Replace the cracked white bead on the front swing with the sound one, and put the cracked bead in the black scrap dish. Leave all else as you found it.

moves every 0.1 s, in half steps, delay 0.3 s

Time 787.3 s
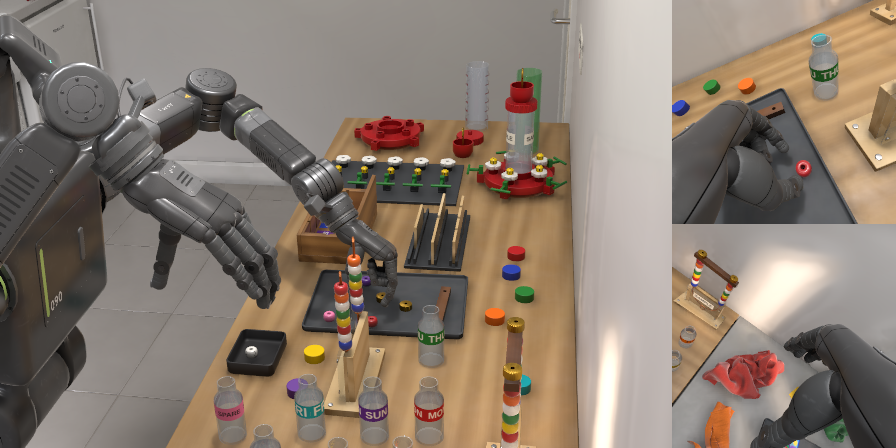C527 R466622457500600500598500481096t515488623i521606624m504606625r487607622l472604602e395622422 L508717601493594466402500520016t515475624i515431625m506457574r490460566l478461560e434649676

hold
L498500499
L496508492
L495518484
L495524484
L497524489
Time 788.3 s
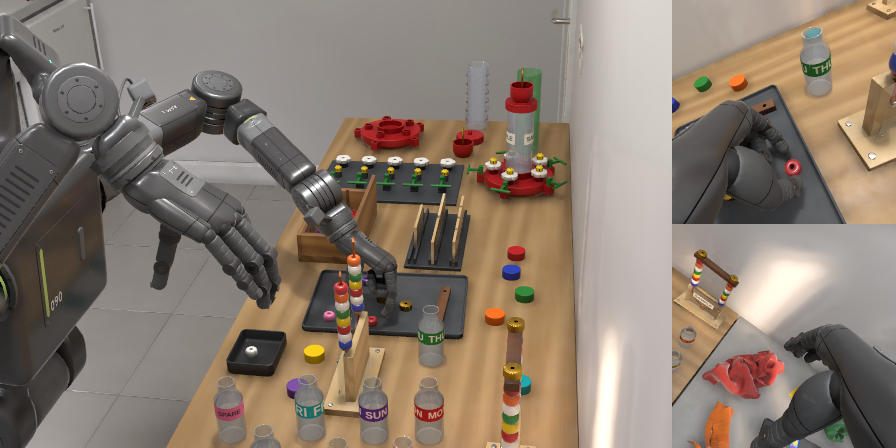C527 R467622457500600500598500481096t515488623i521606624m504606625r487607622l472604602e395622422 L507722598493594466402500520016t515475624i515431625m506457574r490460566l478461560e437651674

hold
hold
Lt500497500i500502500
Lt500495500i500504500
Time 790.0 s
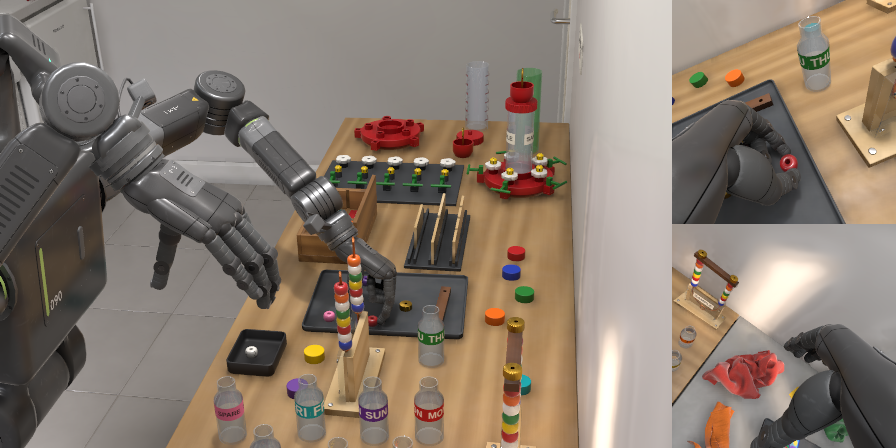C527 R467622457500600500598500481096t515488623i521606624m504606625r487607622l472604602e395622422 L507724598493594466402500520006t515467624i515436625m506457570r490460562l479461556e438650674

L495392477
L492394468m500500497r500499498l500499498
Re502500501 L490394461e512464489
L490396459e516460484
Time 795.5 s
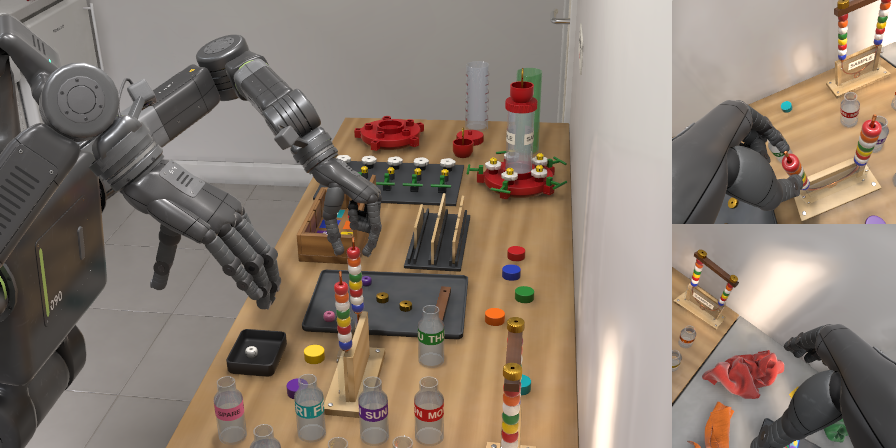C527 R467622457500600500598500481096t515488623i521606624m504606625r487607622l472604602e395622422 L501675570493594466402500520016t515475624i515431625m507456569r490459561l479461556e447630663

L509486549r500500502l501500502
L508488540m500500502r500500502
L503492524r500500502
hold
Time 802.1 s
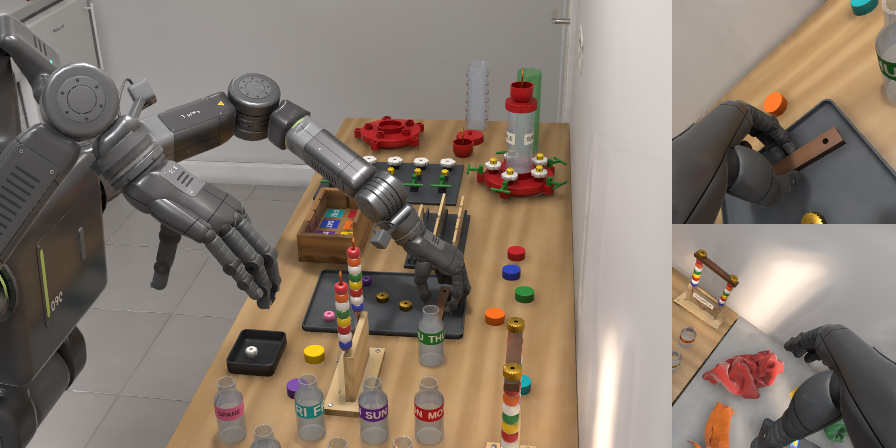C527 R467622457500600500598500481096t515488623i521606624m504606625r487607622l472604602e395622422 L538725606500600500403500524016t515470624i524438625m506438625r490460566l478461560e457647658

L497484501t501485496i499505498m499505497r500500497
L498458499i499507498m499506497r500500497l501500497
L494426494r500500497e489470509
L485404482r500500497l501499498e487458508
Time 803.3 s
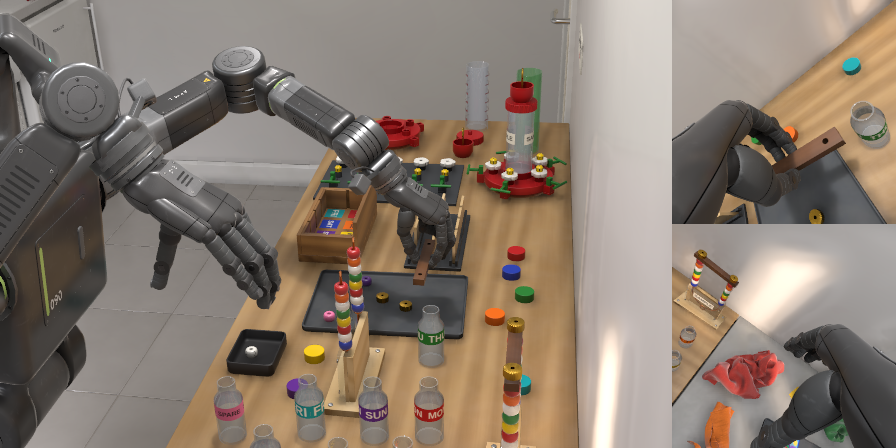C527 R467622457500600500598500480096t515488623i521606624m504606625r487607622l472604602e395622422 L529693594500600500403500523013t515468624i523439625m506439625r490459558l479460553e453634659

L447414436500498500500r499499499l500499499e503446465
L445420436e502446461
L441428430
L436436426
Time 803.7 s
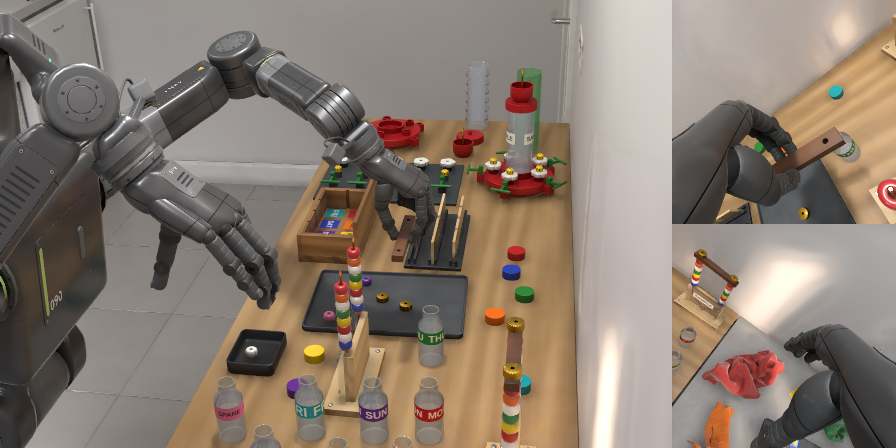C527 R467622457500600500598500481096t515488623i521606624m504606625r487607622l472604602e395622422 L520674582501600500402501522013t515468624i523439625m506439625r490459556l478459552e453625655

L435450428499498502500
L438460433
L452482448e502468461
L470506469500500500500
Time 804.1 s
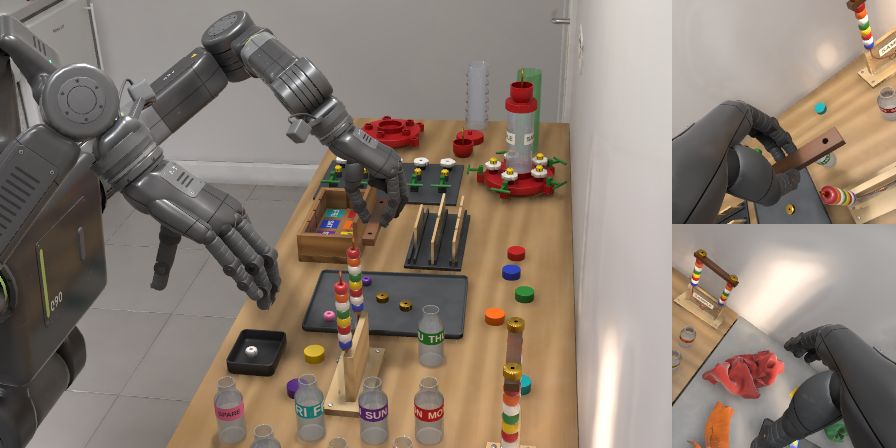C527 R467622456500600500598500481096t515488623i521606624m504606625r487607622l472604602e395622422 L508660567501600500402501521013t515468624i523439625m506439625r490458556l478459551e454615647

L487518489
L496512499
hold
hold
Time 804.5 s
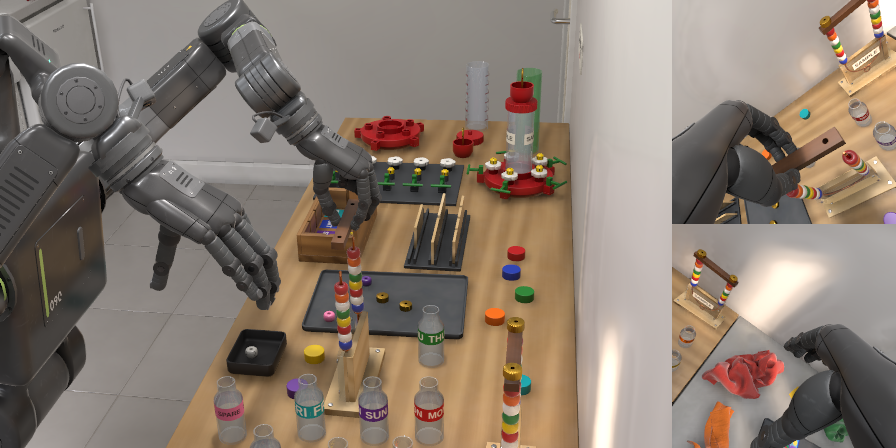C527 R466622456500600500598500481096t515488623i521606624m504606625r487607622l472604602e395622422 L499656556500600500402500520013t515468624i523439625m506439625r490458556l478459551e455609639

hold
hold
hold
L497498503
L496500505
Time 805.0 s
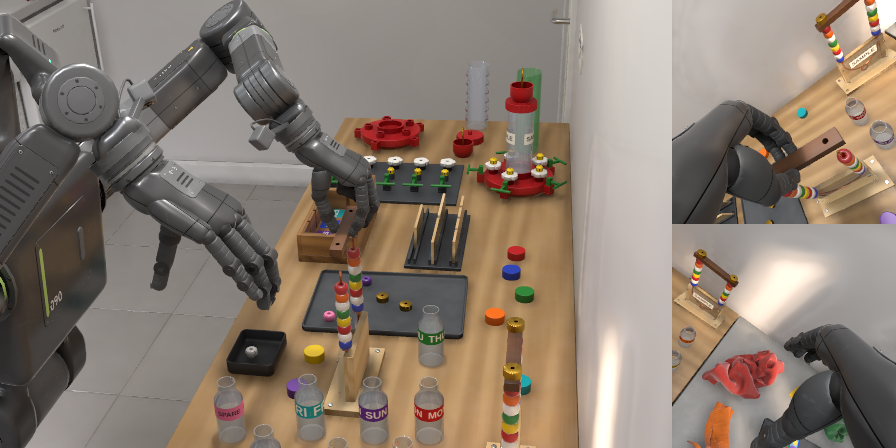C527 R467622456500600500598500481096t515488623i521606624m504606625r487607622l472604602e395622422 L498658556500600500402500520013t515468624i523439625m506439625r490458556l478459551e455609638

hold
L499498504
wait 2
L500514500
L500528500
L500536500
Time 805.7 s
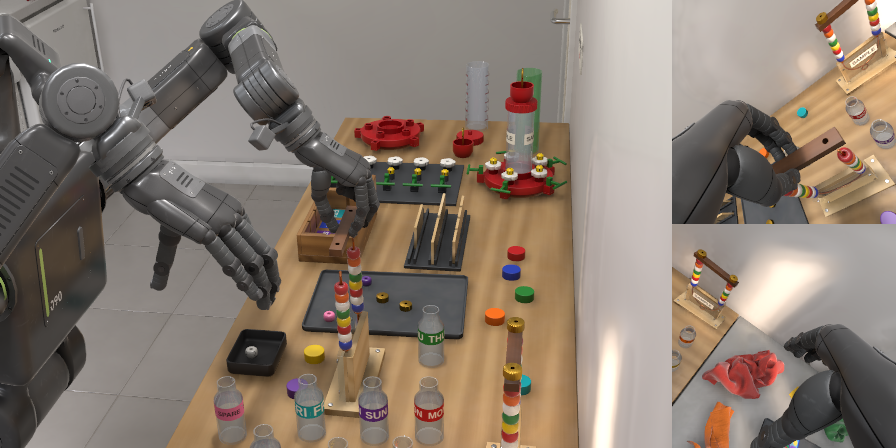C527 R467622456500600500598500481096t515488623i521606624m504606625r487607622l472604602e395622422 L498658556500600500402500520013t515468624i523439625m506439625r490458556l478459551e455609639

L499528502
L499522504
L499514504
L497510501
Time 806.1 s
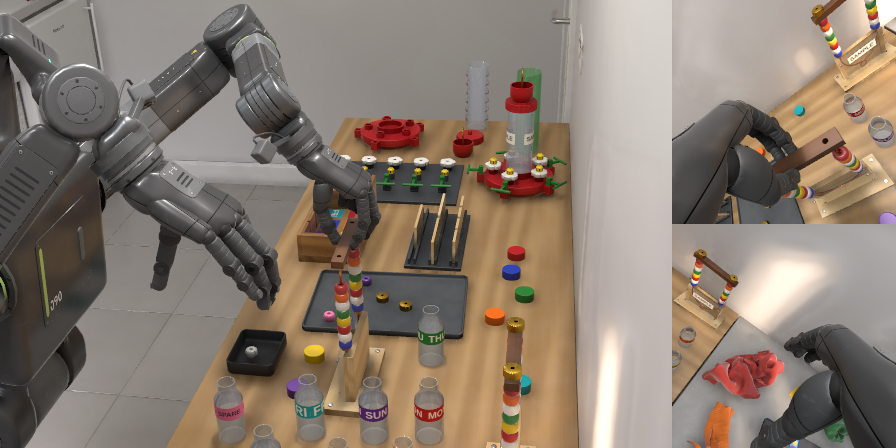C527 R467622456500600500598500481096t515488623i521606624m504606625r487607622l472604602e395622422 L499663556500600500402500520013t515468624i523439625m506439625r490458556l478459551e456611638

L497510501
L497512501
L499512504
L499514504
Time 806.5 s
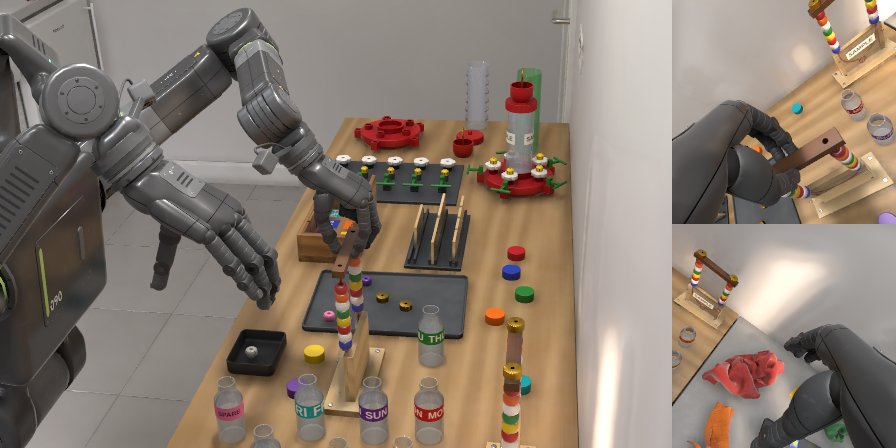C527 R467622456500600500598500481096t515488623i521606624m504606625r487607622l472604602e395622422 L499667556500600500402500520013t515468624i523439625m506439625r490458556l478459551e457613639

L499514504e501500498
L497510501
hold
L497498501
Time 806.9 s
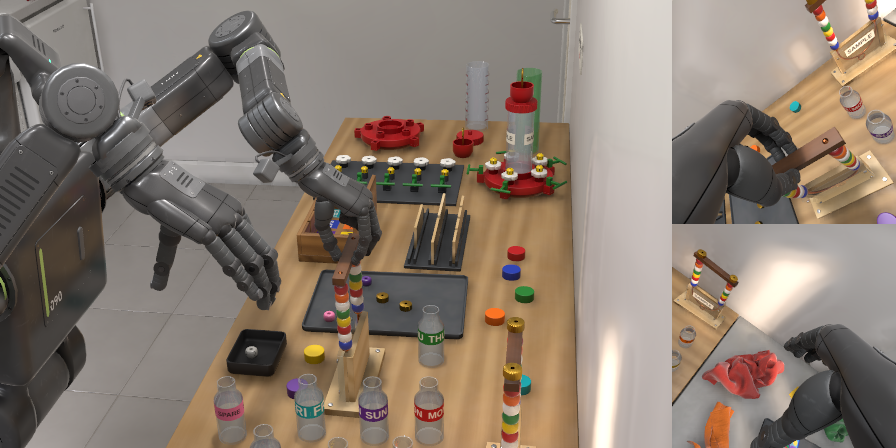C527 R467622456500600500598500481096t515488623i521606624m504606625r487607622l472604602e395622422 L499670556500600500402500520013t515468624i523439625m506439625r490458556l478459551e458614639

hold
Lt500488496i499508497m500506498r500499500
Lt500494498i500504499m500503499
Lt501500500i500499500m500501500r500501500
Lt501501500m500499500r500501500
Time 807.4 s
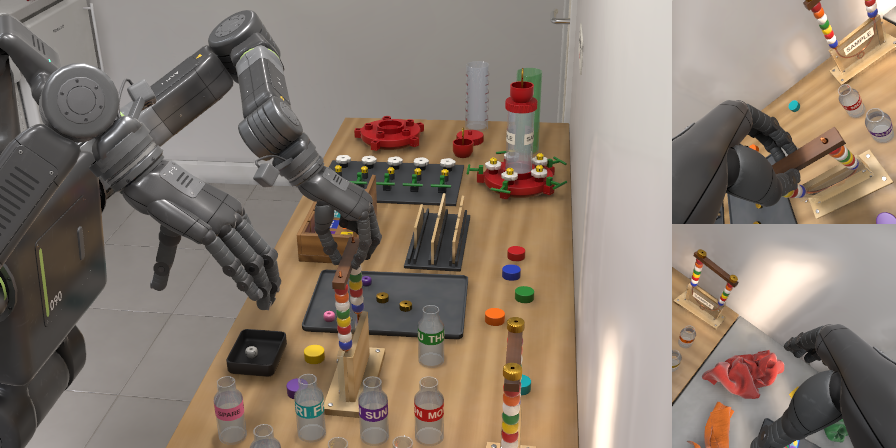C527 R467622456500600500598500481096t515488623i521606624m504606625r487607622l472604602e395622422 L499671556500600500402500520013t515468624i523439625m506439625r490458556l478459551e458614639

Lt500501500i500498500m500498500
Lt500501500i500498500m500497500
Lt500502500i500497500m500497500
Lt500505500i500494500m500495500r500500503l500500502
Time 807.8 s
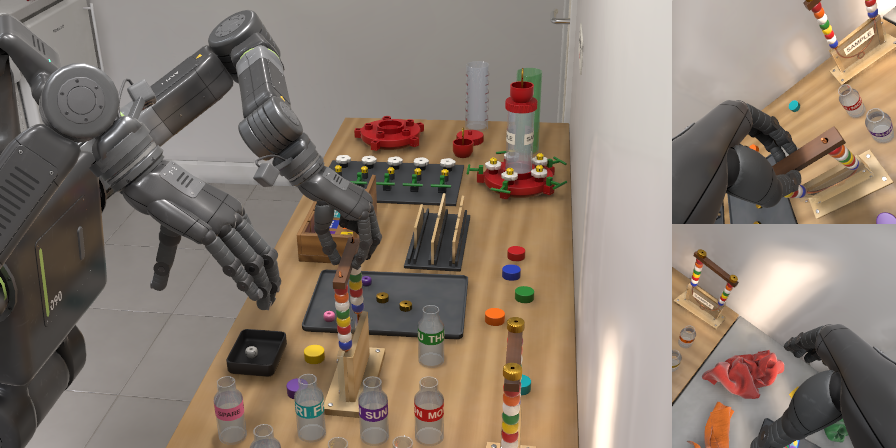C527 R467622456500600500598500481096t515488623i521606624m504606625r487607622l472604602e395622422 L499671556500600500402500520016t515469624i524438625m506439625r490458556l478459551e458614639

Lr500501503l500501503
Lm500497500r500501507l501502506
hold
L499484502m500499500r500500503l500500503
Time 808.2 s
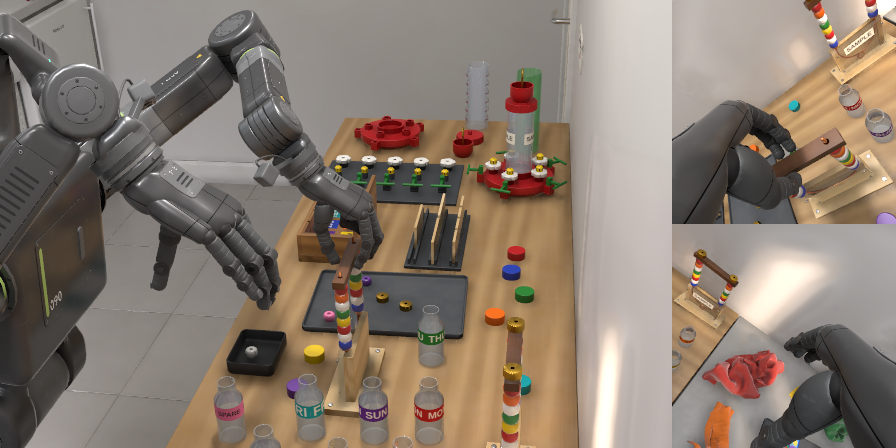C527 R467622456500600500598500481096t515488623i521606624m504606625r487607622l472604602e395622422 L499671556500600500402500520025t515473624i524433625m506434625r490458558l478459552e458614639

L499462502r500500502l500500502
L505444516r500500502
L515444543r500500502
L530462571r500500502l501500501
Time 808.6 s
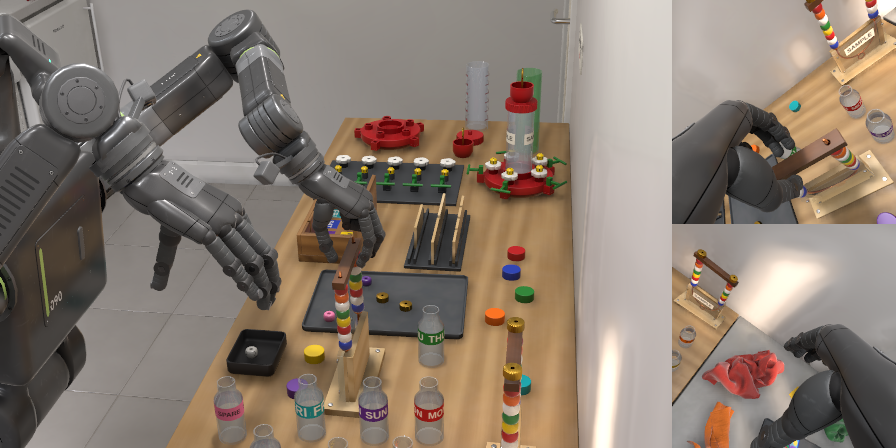C527 R467622456500600500598500481096t515488623i521606624m504606625r487607622l472604602e395622422 L499669556500600500402500520028t515475624i524431625m506431625r490459563l478460557e458614639

L539488588e474524561
L541518593e473532563
L540542591
L534560583
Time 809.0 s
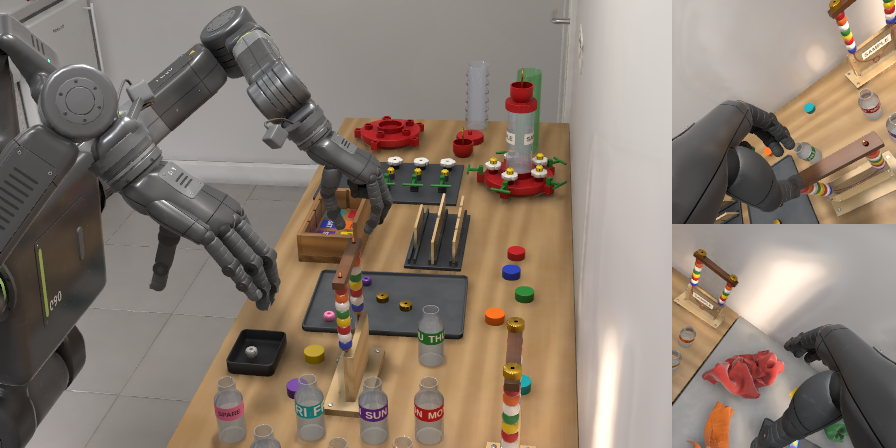C527 R466622456500600500598500481096t515488623i521606624m504606625r487607622l472604602e395622422 L503660565500600500402500520029t515475624i524431625m506431625r490460566l479461559e454613645

L530574577
L527580572
L526582567e481544538
L526582563
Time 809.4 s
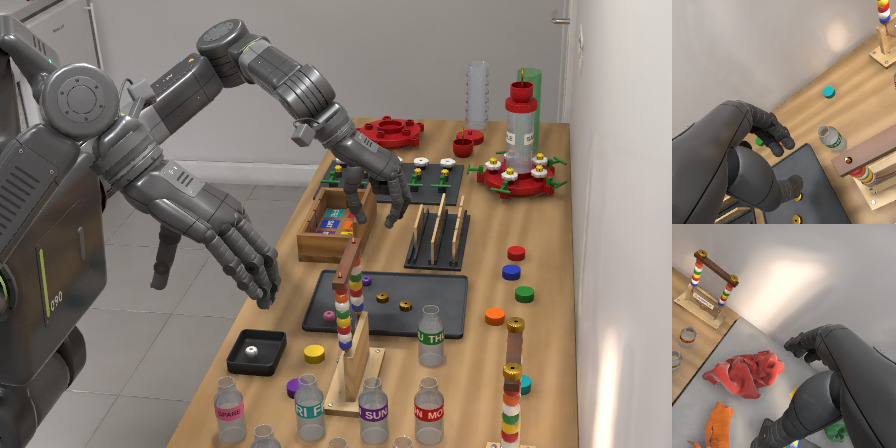C527 R467622457500600500598500481096t515488623i521606624m504606625r487607622l472604602e395622422 L511670583500600500402500520029t515475624i524431625m506431625r490460566l479461559e449622657

L524582562
L523588564
L526584563
L521586557
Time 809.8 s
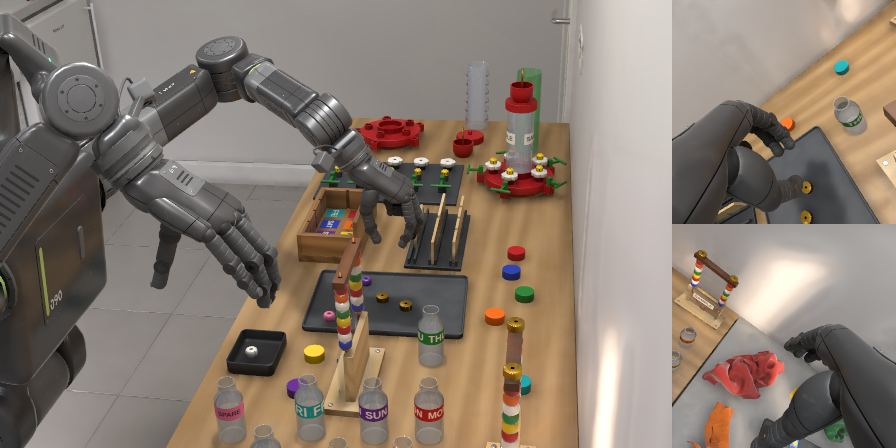C527 R467622457500600500598500481096t515488623i521606624m504606625r487607622l472604602e395622422 L517687597500600500402500520029t515475624i524431625m506431625r490460566l479461559e446631665

L517588550e494528511
L510580533e499520504
L505562516
L501538504
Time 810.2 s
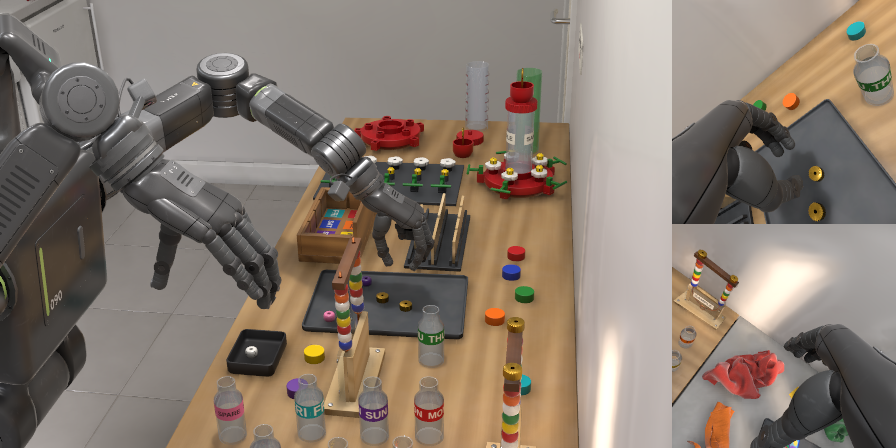C527 R467622457500600500598500481096t515488623i521606624m504606625r487607622l472604602e395622422 L521703608500600500402500520029t515475624i524431625m506431625r490460566l479461559e443640669

L498516499
hold
hold
hold
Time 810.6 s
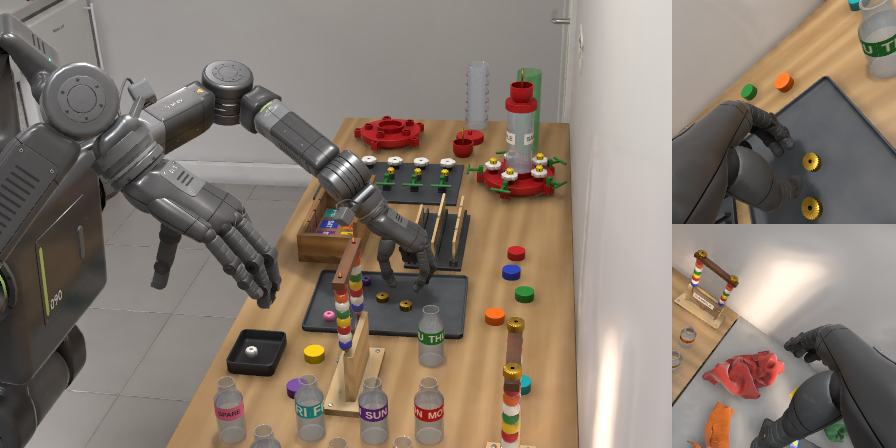C527 R467622457500600500598500481096t515488623i521606624m504606625r487607622l472604602e395622422 L523717613500600500402500520029t515475624i524431625m506431625r490460566l479461559e444644669

hold
L499496497
hold
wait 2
L497510491
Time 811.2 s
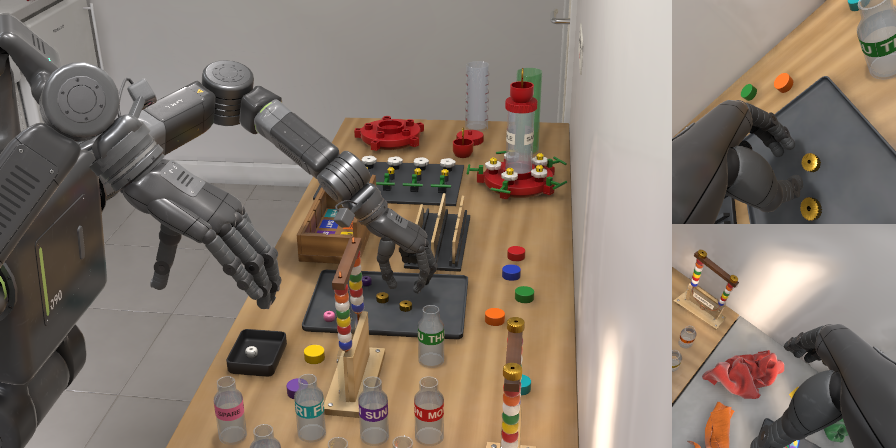C527 R467622457500600500598500481096t515488623i521606624m504606625r487607622l472604602e395622422 L523717612500600500402500520029t515475624i524431625m506431625r490460566l479461559e444644669

L495520484
L495526482
L497524489
L497522495
L498518499
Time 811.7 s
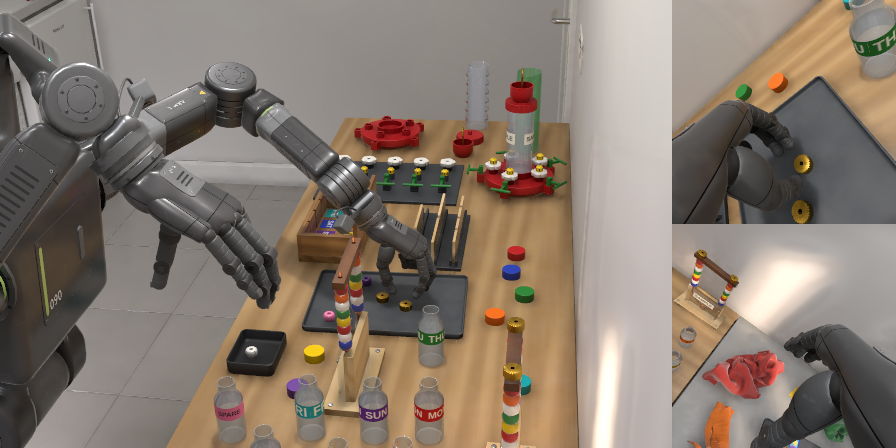C527 R467622457500600500598500480096t515488623i521606624m504606625r487607622l472604602e395622422 L522720610500600500402500520029t515475624i524431625m506431625r490460566l479461559e445645668

L498510499
hold
hold
hold
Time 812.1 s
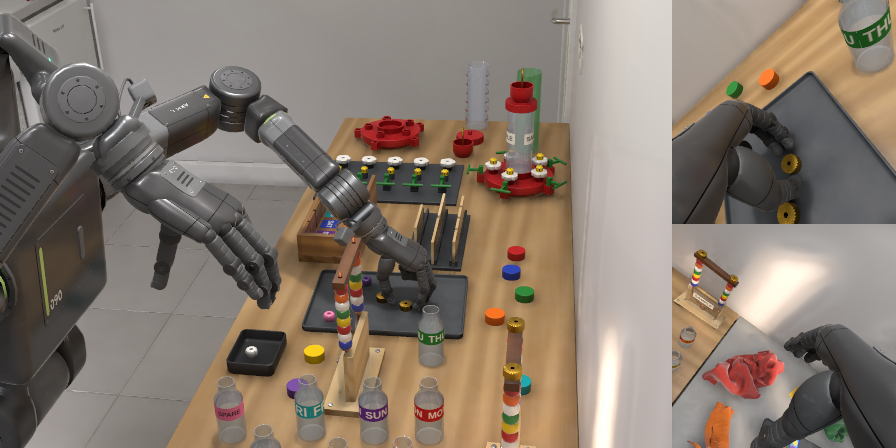C527 R467622457500600500598500481096t515488623i521606624m504606625r487607622l472604602e395622422 L522724609500600500402500520029t515475624i524431625m506431625r490460566l479461559e447647667

Lt500496500i500505500m500505500
hold
Li500505500m500505500
Lt500497500i500505500m500505500
Lt500497500i500505500m500505500
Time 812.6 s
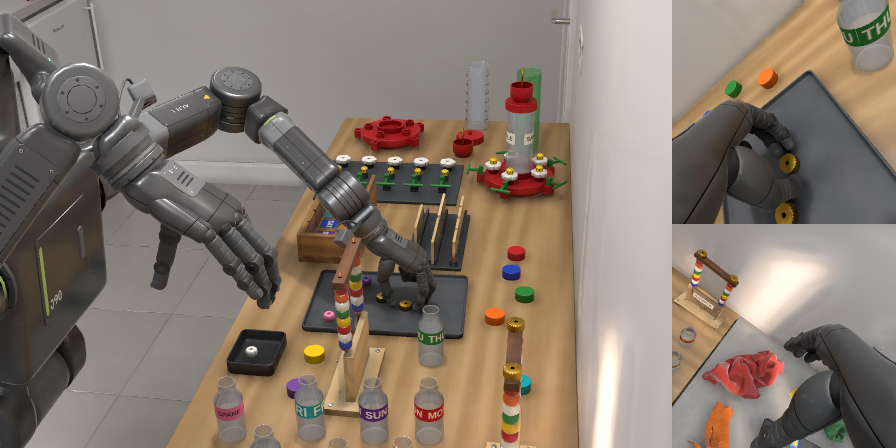C527 R467622457500600500598500481096t515488623i521606624m504606625r487607622l472604602e395622422 L522725609500600500402500520024t515473624i524434626m506434625r490460566l479461559e447647667

Lt500497500i500506500m500505500
Lt500501500i500506500m500499500
Lt500496499i500502499m500502499
L497498501t501490497i499503498m500504497r500500498l500500499
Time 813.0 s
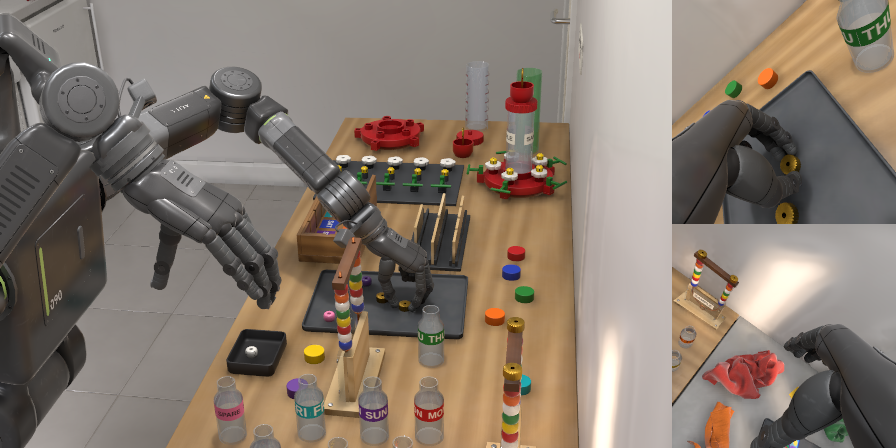C527 R467622457500600500598500481096t515488623i521606624m504606625r487607622l472604602e395622422 L522725609500600500402500520017t515471624i524439626m506438626r490460566l479461559e447647667

Lt501487497m500506498r500500497l500500497
L498484499t501489497m500505498l501500497
L498462499i499505499r500500497
L497434495i499506498m500506498r500500497l501499498e489474507
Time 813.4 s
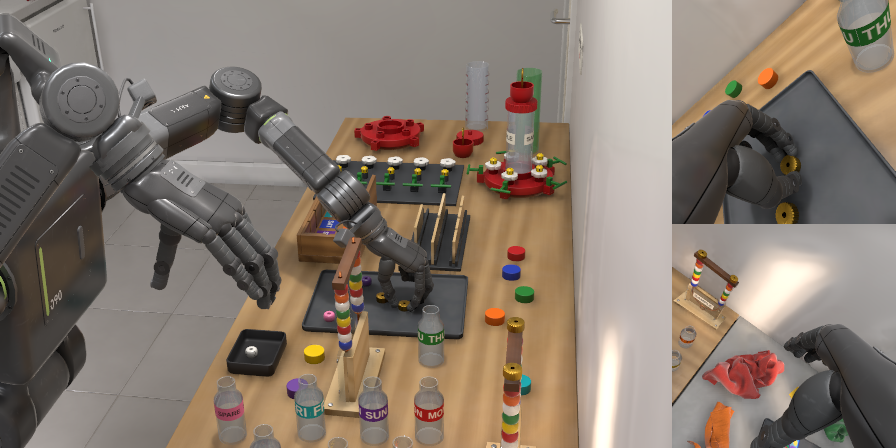C527 R467622457500600500598500481096t515488623i521606624m504606625r487607622l472604602e395622422 L522725609500600500402500520016t515471624i524441625m506439625r490459566l479461559e447647667

L496412486500496500500l500500498e493466502
L493402470500478500500r500500497l500500498e508462490
L490408455500450500500t501489497l500500498e528456465
L487414443500432500500t501488497m499506497r500499497l500499498
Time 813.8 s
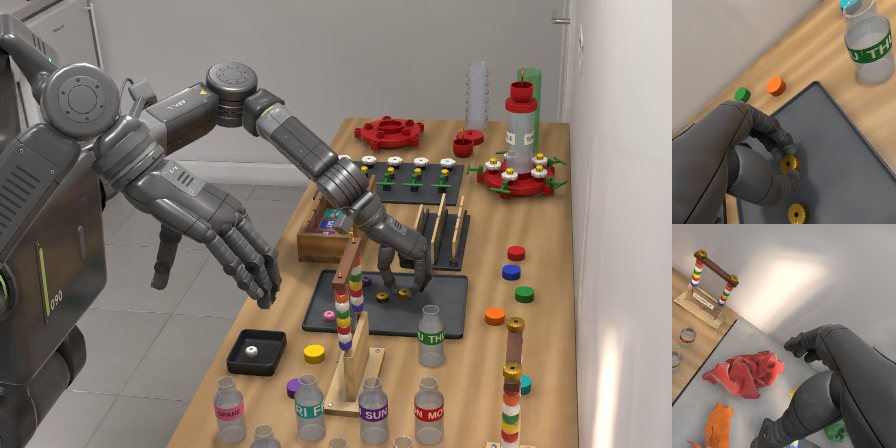C527 R467622457500600500598500480096t515488623i521606624m504606625r487607622l472604602e395622422 L522716608500600500402500519014t515470624i524441625m506439625r490460561l479460555e446645668

L489412436502428501500t501486496i498506498m499507497l500499498
L488412433502430501500r500499498l500499498
L486412432500430500500i499507498r500499498e552436399
L484412434500428500500l500499499e544436390
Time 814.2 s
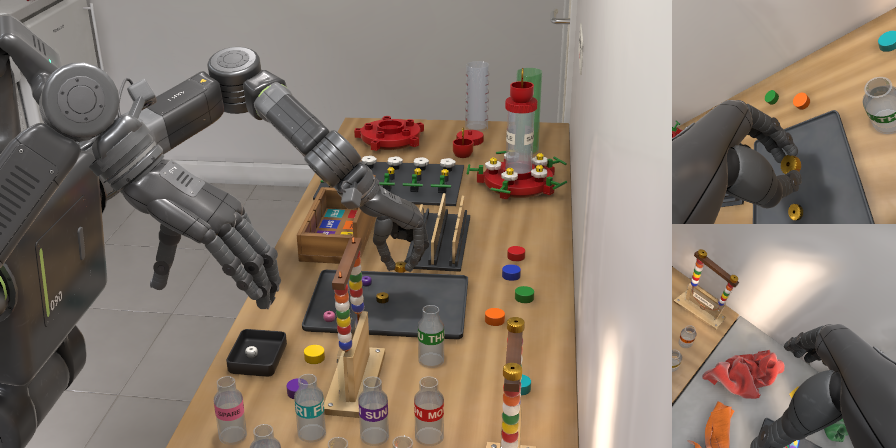C527 R467622457500600500598500480096t515488623i521606624m504606625r487607622l472604602e395622422 L520698599500600499401500484014t515470624i524441625m506440625r490459558l479460553e450636662

L482412431500426500500e538442382
L477418427502422501500r499499499e531446371
L474424424502420501500e510428360
L467432422499424502500e491420354
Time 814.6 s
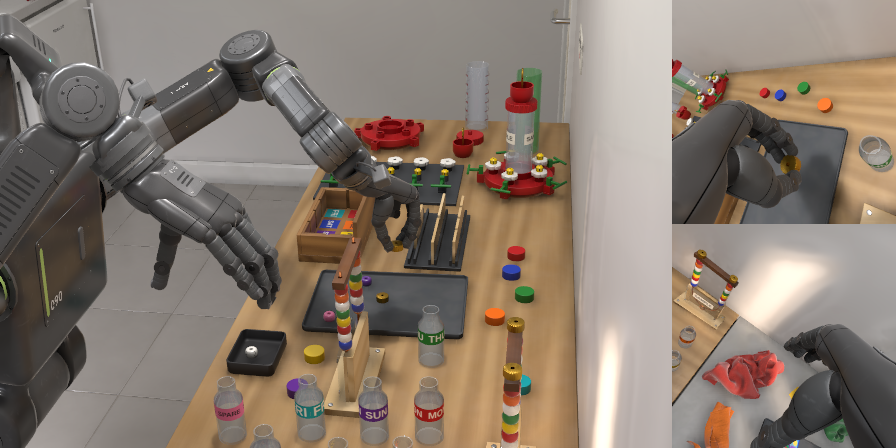C527 R467622457500600500598500481096t515488623i521606624m504606625r487607622l472604602e395622422 L518682588500600500417500445014t515469624i524441625m506440625r490458556l478459551e460624644

L460436417500430500500e475428357
L453448417500434500500e475456370
L446460415500434500500e481482378
L444470419500436500500e473488384
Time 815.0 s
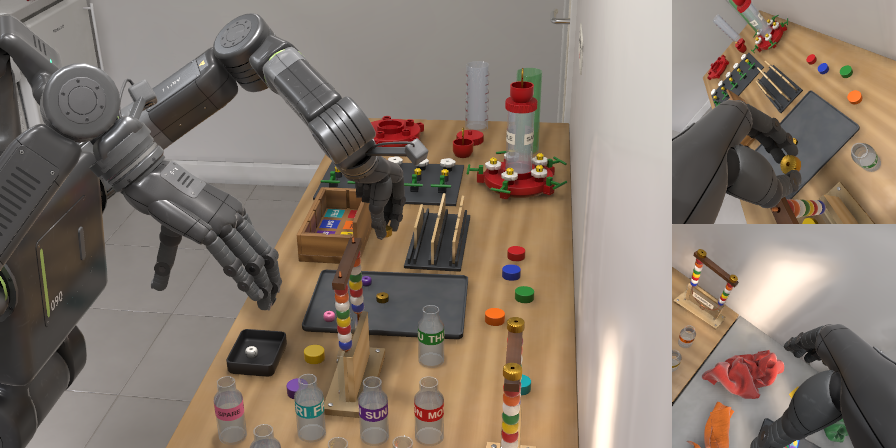C527 R467622456500600500598500480096t515488623i521606624m504606625r487607622l472604602e395622422 L513665570500600500464500407014t515469624i524441625m506440625r490457556l478458551e463610616

L443478423499438502500e450480374
L451484436498446499500e446482388
L464496455498462499500e462494424
L480512479497480501500
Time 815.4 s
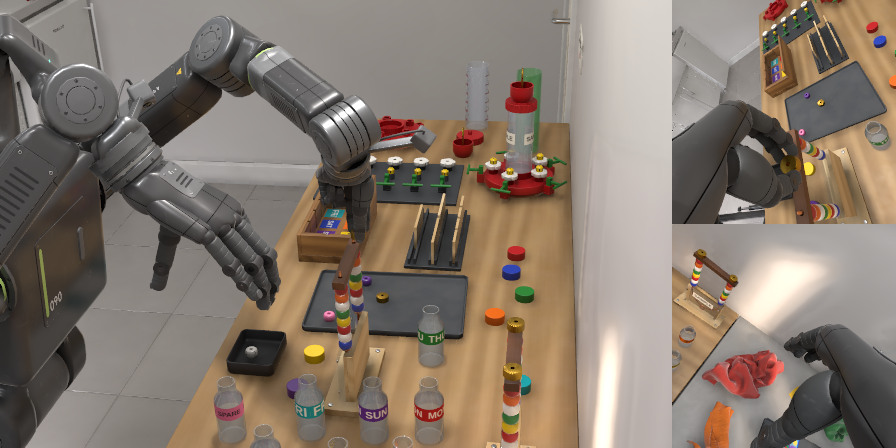C527 R466622456500600500598500481096t515488623i521606624m504606625r487607622l472604602e395622422 L503658554500600501504501400014t515469624i524441625m506440625r490457556l478458551e458603591

L493520496
L499518504
hold
L496500501
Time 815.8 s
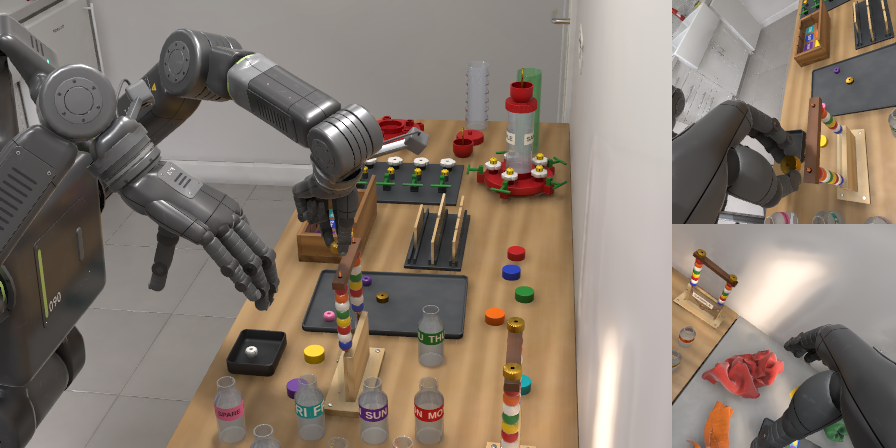C527 R466622456500600500598500480096t515488623i521606624m504606625r487607622l472604602e395622422 L496658543500600500532500405014t515469624i524441625m506440625r490457556l478458551e451601575

hold
hold
hold
hold
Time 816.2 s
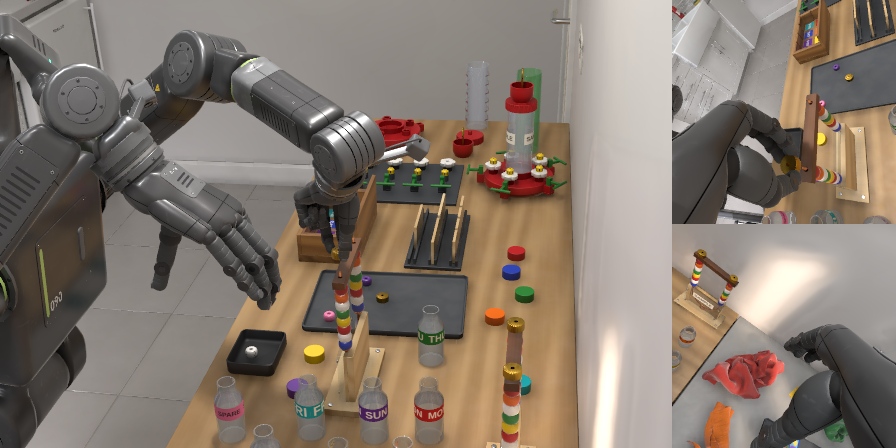C527 R467622456500600500598500481096t515488623i521606624m504606625r487607622l472604602e395622422 L496660543500600500532500405014t515469624i524441625m506440625r490457556l478458551e451602575

L500498506
L500500506
L498500506
hold
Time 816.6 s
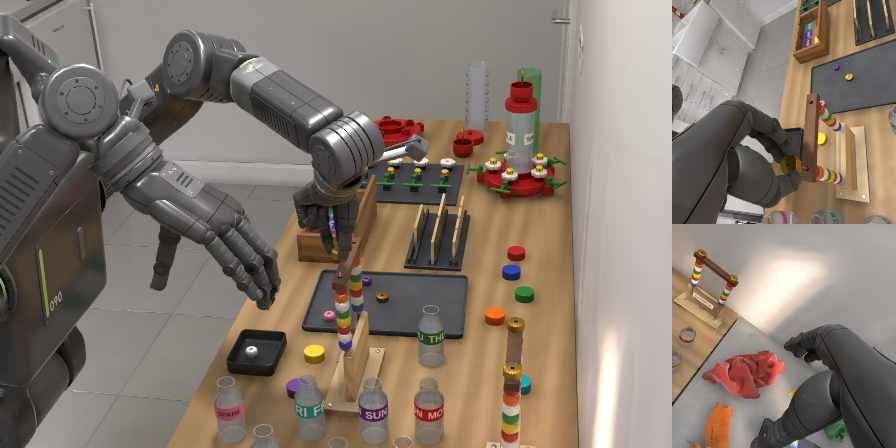C527 R467622456500600500598500481096t515488623i521606624m504606625r487607622l472604602e395622422 L496660543500600500532500405014t515469624i524441625m506440625r490457556l478458551e451602575

hold
L499512504e513510506
L499524504e521518513
L498528506e523518514
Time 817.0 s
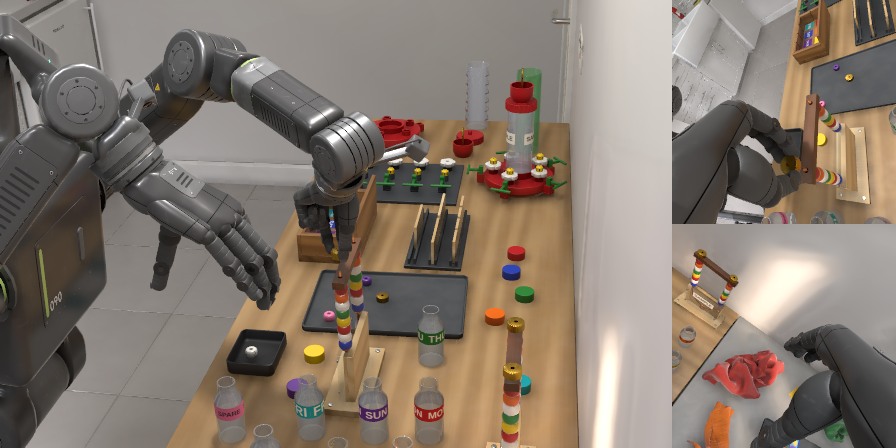C527 R467622456500600500598500481096t515488623i521606624m504606625r487607622l472604602e395622422 L496660544500600500532500405014t515469624i524441625m506440625r490457556l478458551e451602575

L499522504e516514507
L497514503e513512504
L497510501e513514504
L497508503e513512504
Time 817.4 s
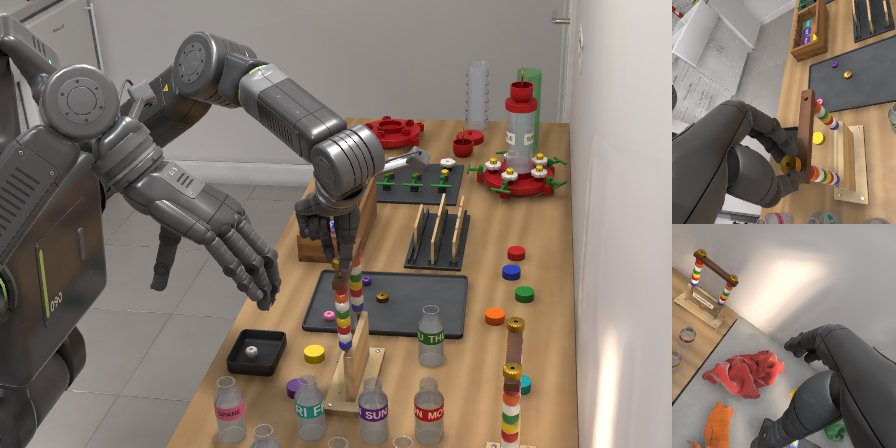C527 R467622456500600500598500481096t515488623i521606624m504606625r487607622l472604602e395622422 L496665544499600500532500405014t515469624i524441625m506440625r490457556l478458551e454604578

L499508504e511510504
Le508508502
hold
hold
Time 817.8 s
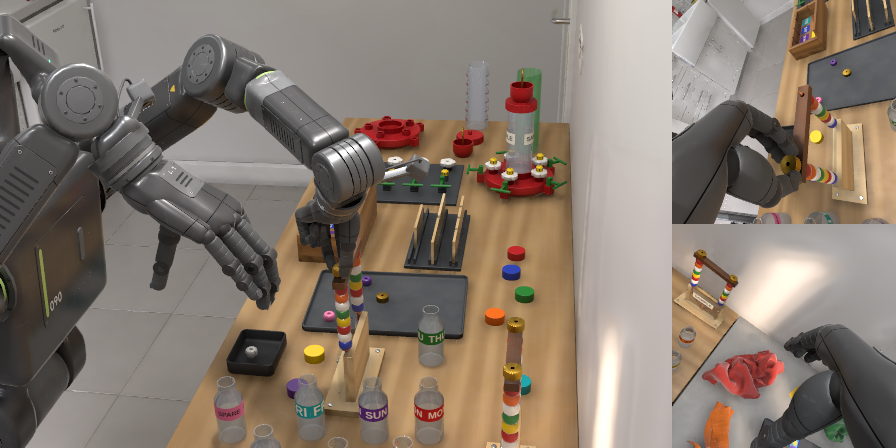C527 R466622456500600500598500481096t515488623i521606624m504606625r487607622l472604602e395622422 L496667544500600500532500405014t515469624i524441625m506440625r490457556l478458551e457606579

hold
L499500504500546500500t500484495i498508497m500507497r500499500e511502525
L499500502500592500500e511492550
L499498502500618500500
L499498504500620500500t501483495
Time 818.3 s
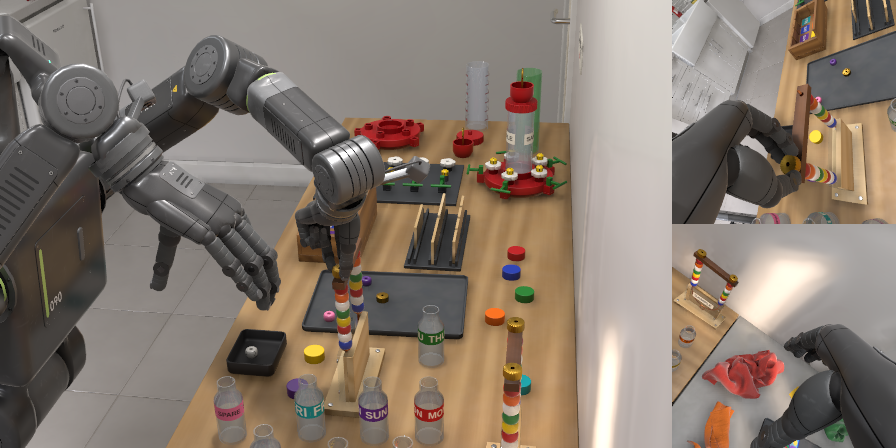C527 R466622456500600500598500480096t515488623i521606624m504606625r487607622l472604602e395622422 L496668544500600500532500405014t515470624i524441625m506440625r490457556l478458551e458607580

L499498504500618500500e492470577
L499498502498618499500
L499498502498618499500e497490600
L499500504500618500500
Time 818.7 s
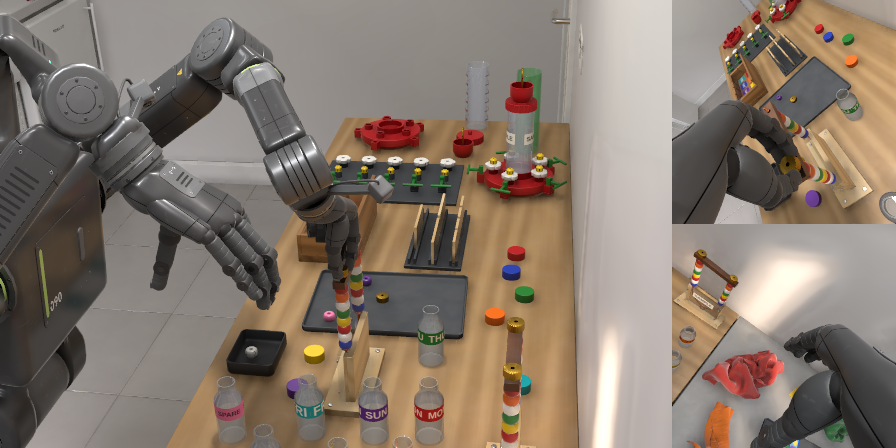C527 R466622456500600500598500481096t515488623i521606624m504606625r487607622l472604602e395622423 L497668544499600500462500408013t515470624i524442625m506440625r490457556l478458551e459603592

L499498504500618500500e503522613
L499500504500618500500
L499500504498614499500e505550607
L499498504497610501500
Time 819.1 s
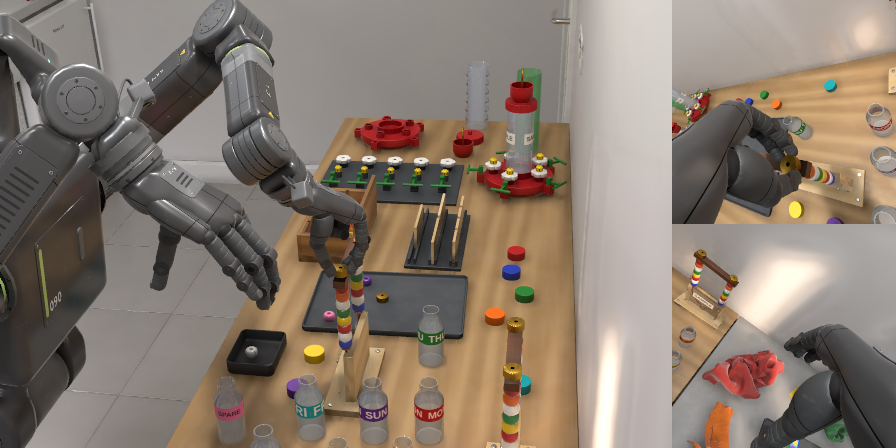C527 R466622456500600500598500481096t515488623i521606624m504606625r487607622l472604602e395622422 L497668544500600500406500466013t516469624i524442625m506440625r490457556l478458551e458601612

L501498504499604502500
L501500504499598502500
L501500503497596501500
L501500503497594501500
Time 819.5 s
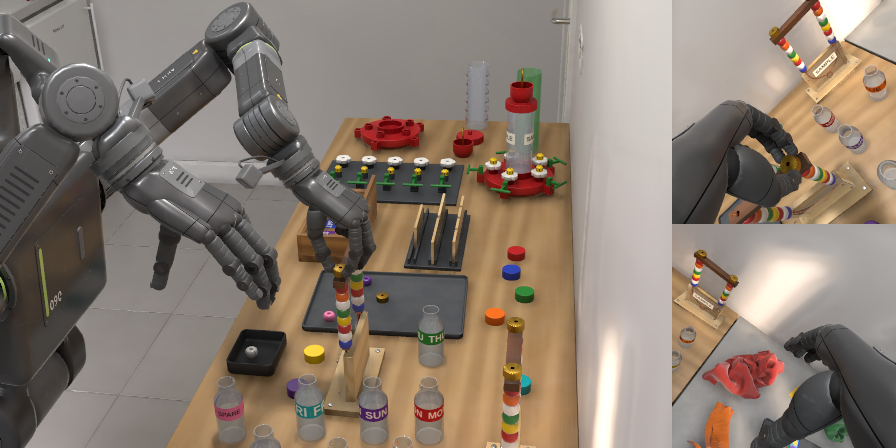C527 R466622456500600500598500481096t515488623i521606624m504606625r487607622l472604602e395622422 L496668544500600501411500545013t516469624i524441625m506440625r490457556l478458551e459610633

L501498504499594502500
L499498504499600502500
L497500501499606502500
L499500502500610500500t499484495i498509497e537540430
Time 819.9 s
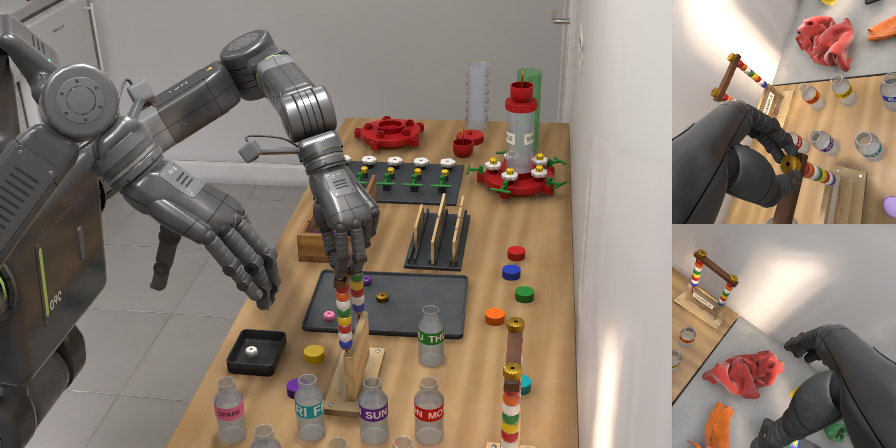C527 R466622456500600500598500481096t515488623i521606624m504606625r487607622l472604602e395622422 L497668544500600500452500587013t516469624i524441625m506440625r490457556l478458551e462624641

L499500504500614500500
L497498503500618500500e530516394
L497498503500620500500
L497498501500592500500e509496406
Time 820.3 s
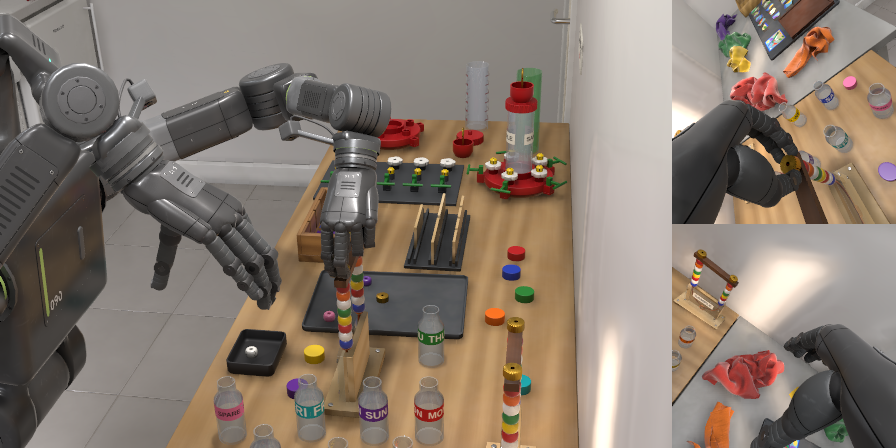C527 R467622456500600500598500480096t515488623i521606624m504606625r487607622l472604602e395622422 L497668545500600500529500596013t516469624i524441625m506440625r490457556l478458551e469635632

L497498501500544500500
hold
L498498506
hold
